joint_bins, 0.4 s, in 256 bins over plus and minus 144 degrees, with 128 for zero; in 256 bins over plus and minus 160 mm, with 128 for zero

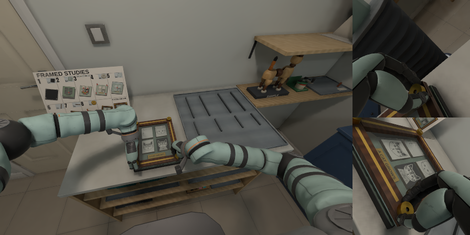R joints 35 42 -54 126 50 -95 83, 385 -85 54, 0 1 -100, 93 36 1, 16, tips 11 24 104, 20 52 105, 6 55 105. L joints 80 35 -93 81 152 -99 -90, 385 95 54, 0 -1 -100, 99 10 0, 15, tips 19 -26 103, 20 -53 105, 5 -54 104. Torso joints 311. Base. Head -12 42. Camera 104 -15 592, 68 -15 -72, -20 -98 1

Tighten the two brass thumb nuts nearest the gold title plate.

126 122 130 128 128 113 143 5 128 128 128 128 128 128 128 128 128 130 125 126 126 129 122 122 2 126 128 128 128 128 128 128 128 128 128 128 128 128 128 128
